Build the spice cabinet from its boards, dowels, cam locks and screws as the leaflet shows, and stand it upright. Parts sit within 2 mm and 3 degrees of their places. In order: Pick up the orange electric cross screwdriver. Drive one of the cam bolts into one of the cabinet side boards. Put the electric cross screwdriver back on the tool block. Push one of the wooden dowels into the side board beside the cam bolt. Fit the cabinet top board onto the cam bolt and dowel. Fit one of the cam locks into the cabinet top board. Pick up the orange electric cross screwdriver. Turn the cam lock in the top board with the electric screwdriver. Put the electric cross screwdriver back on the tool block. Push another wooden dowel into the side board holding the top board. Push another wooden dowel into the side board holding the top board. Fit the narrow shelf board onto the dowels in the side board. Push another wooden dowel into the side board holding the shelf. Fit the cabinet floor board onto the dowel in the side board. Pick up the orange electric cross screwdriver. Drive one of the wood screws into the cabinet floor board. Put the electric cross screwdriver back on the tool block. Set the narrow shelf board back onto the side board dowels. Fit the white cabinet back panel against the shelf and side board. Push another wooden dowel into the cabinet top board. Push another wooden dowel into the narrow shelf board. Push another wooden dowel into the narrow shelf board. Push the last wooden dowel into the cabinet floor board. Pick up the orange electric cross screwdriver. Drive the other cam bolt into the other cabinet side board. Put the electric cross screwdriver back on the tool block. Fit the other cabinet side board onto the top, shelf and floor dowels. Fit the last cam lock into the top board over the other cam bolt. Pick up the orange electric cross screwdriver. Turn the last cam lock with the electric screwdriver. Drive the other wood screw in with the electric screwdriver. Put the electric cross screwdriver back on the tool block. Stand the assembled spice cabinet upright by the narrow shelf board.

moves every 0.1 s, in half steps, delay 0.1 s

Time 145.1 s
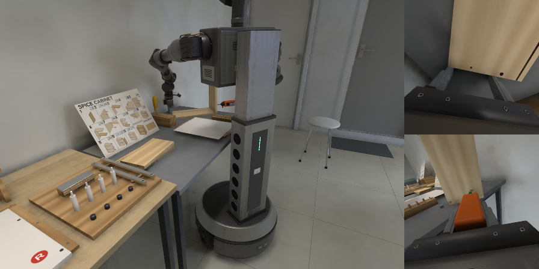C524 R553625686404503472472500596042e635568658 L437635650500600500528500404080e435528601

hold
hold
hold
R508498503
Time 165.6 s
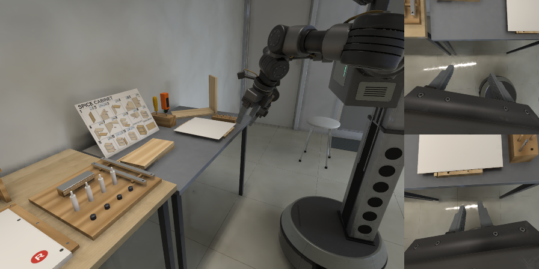C524 R572621552453587515531500595028e606528593 L542573440469591529568500573080e591506366

R500544500e500544500 L500544500e500546500
R502546500e500548500 L502546500e500546500
R500544500e500546500 L500544500e500544500
R500544500e500546500 L500544500e500546500
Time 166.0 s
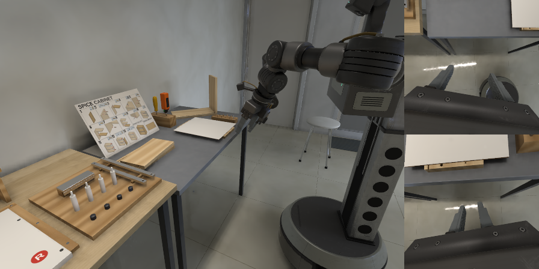C524 R572631551453587515531500595028e606537593 L542582440469591529568500573080e591516366

R500544500e500544500 L500544500e500546500
R500542500e500542500 L500542500e500544500
R500544500e500542500 L500542500e500542500
R500542500e500542500 L500542500e500542500
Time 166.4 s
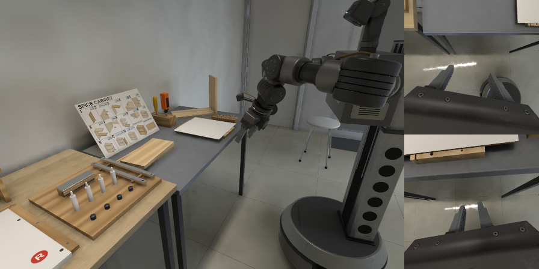C524 R572640551453587515531500595028e606547593 L542592440469591529568500573080e591526366

R500542500e500542500 L500542500e500542500
R500540500e500542502 L502542500e500542500
R502538500e500538502 L502538500e500538500
R502534500e500534500 L500534502e500534500
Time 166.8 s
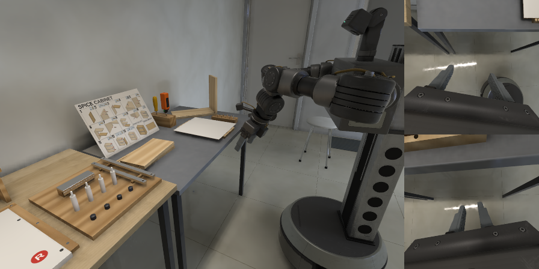C524 R572649551453587515531500595028e606556593 L542601440469591529568500573080e591534366

R500536500e500536500 L500536502e500536500
R500536500e500536500 L500536500e500538500
R500534502e500534500 L500534500e500536500
R500538500e500538500 L500538500e500538500
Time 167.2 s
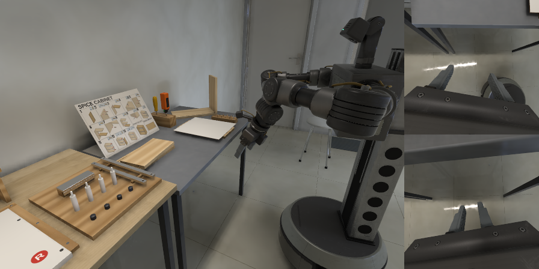C524 R572657551453587515531500595028e606563593 L542608440469591529568500573080e591542366

R500538500e500540500 L502538500e500538500
R500538500e500540500 L500538500e500538500
R500538500e500538500 L500538500e500538500
R500540500e500538500 L500538500e500538500
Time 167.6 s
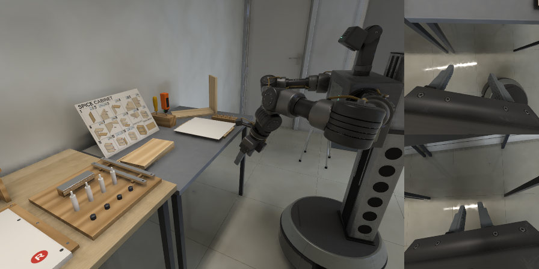C524 R572665551453587515531500595028e606571593 L542616440469591529568500573080e591550366

R500536500e500536500 L500534500e500536500
R502536500e500536500 L500536500e500536500
R500532500e500534500 L500534500e500534500
R500534500e500534500 L502534500e500534500
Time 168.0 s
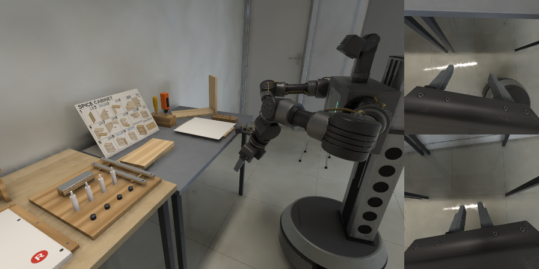C524 R572672551453587515531500595028e606579593 L542623440469591529568500573080e591557366

R500532500e500532500 L502530500e500534502
R500536500e500536500 L500534500e500536500
R500534500e500536500 L500536502e500536500
R500540500e500540500 L500540502e500538500
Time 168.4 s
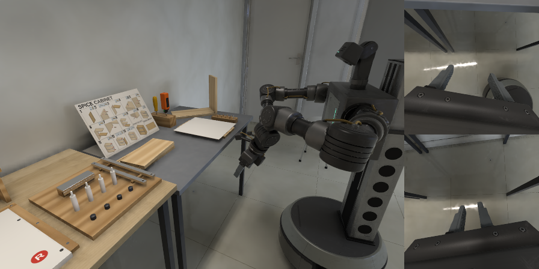C524 R572679551453587515531500595028e606586593 L542630440469591529568500573080e591564366

R500542502e500540500 L500542500e500542500
R500542502e500540500 L500540500e500542500
R500540500e500540500 L500540500e500542500
R502540500e500542500 L500540500e500542500
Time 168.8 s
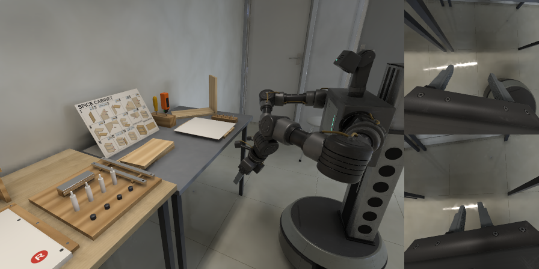C524 R572688552453587515531500595028e606594593 L542639440469591529568500573080e591573366

R500540500e500544500 L500542500e500542500
R500538500e500540500 L500538500e500540500
R500532500e500534500 L500530500e500536500
R500524500e500526500 L500524500e502530500
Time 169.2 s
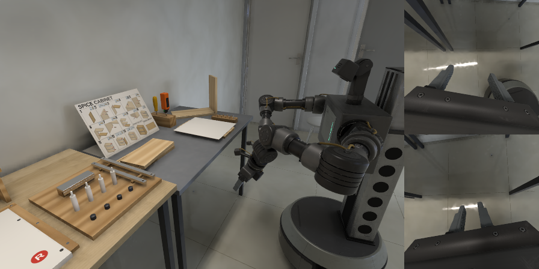C524 R572696552453587515531500595028e606602593 L542647440469591529568500573080e591581366

R500516500 L500516500e502522498
L500508500
hold
hold
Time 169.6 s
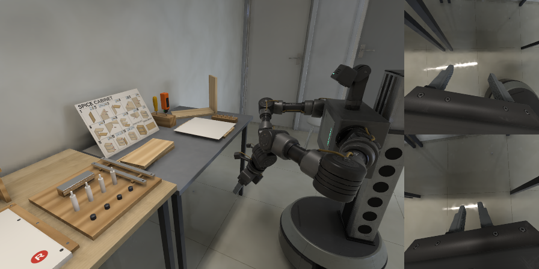C524 R572700552453587515531500595028e606606593 L542651440469591529568500573080e591586366

hold
R500502500
hold
R500502500 L502502500
R500508500e500508500 L502508500e500506500
R500514500e500514500 L500514500e500514500
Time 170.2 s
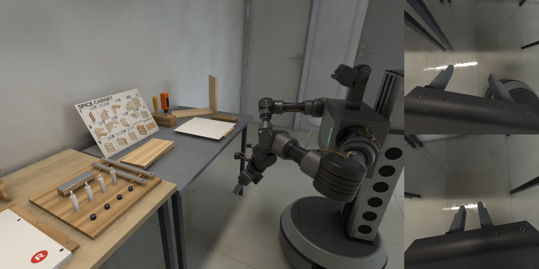C524 R572700552453587515531500595028e606606593 L542651440469591529568500573080e591586366

R500522500e500522500 L500522500e500522500
R500528500e500528500 L500528500e500528500
R500534500e500534500 L500534500e500532500
R500542500e500542500 L500542500e500538500
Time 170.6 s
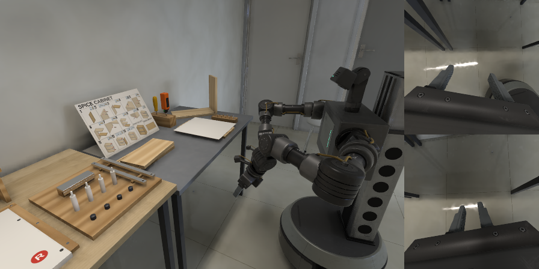C524 R572704552453587515531500595028e606611593 L542655440469591529568500573080e591590366

R500548500e500548500 L500548502e500544500
R500550500e500550500 L500548502e500546500
R500550500e500548500 L500548500e500548500
R500544500e500544500 L500542500e500544500
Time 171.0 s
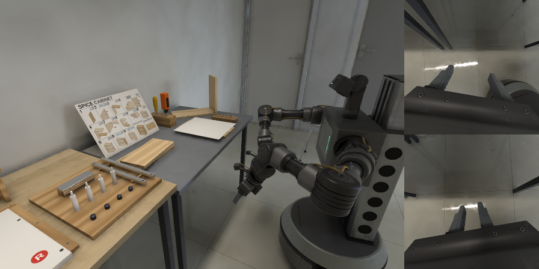C524 R572714552453587515531500595028e606620593 L542665440469591529568500573080e591599366

R502542500e500542500 L500542500e500544500
R500542500e500544500 L500544500e500544500
R500544500e500546500 L500546500e500546500
R500546500e500546500 L500544500e500546500
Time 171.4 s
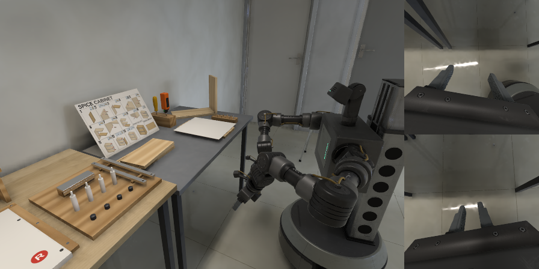C524 R572723552453587515531500595028e606629593 L542674440469591529568500573080e591608366

R500546500e500546500 L500544500e500546500
R500546500e500546500 L500546500e500546500
R500544500e500544500 L500544500e500544500
R500544500e500544500 L500544500e500544500
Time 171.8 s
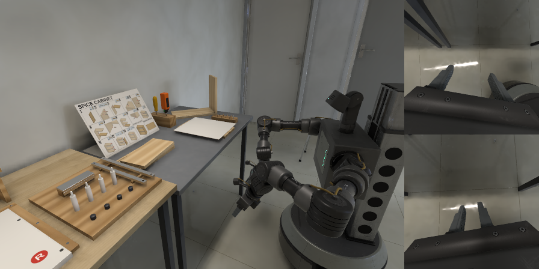C524 R572733552453587515531500595028e606639593 L542684440469591529568500573080e591618366

R500542500e500542500 L500542500e500542500
R500542500e500544500 L502544500e500542500
R500542500e500542500 L500542500e500542500
R500540500e500540500 L500540500e500542500
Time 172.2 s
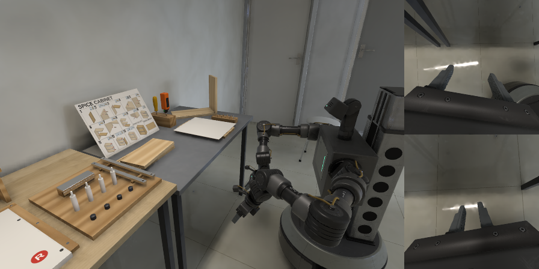C524 R572742552453587515531500595028e606648593 L542693440469591529568500573080e591627366

R500540500e500540500 L500540500e500542500
R500540500e500540500 L500540500e500542500
R500542500e500542500 L500540502e500542500
R500544500e500544500 L500544502e500544500
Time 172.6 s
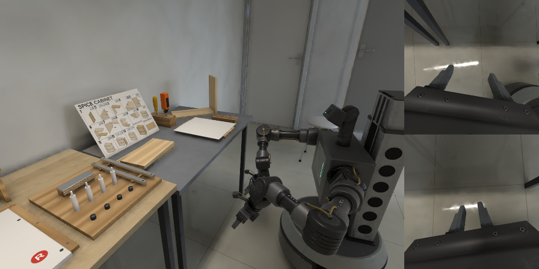C524 R572750552453587515531500595028e606656593 L542701440469591529568500573080e591635366

R500546500e500546500 L500546500e500546500
R502544500e500546500 L500544500e500546500
R500546500e500548500 L500546500e500546500
R500546500e500548500 L500546500e500546500
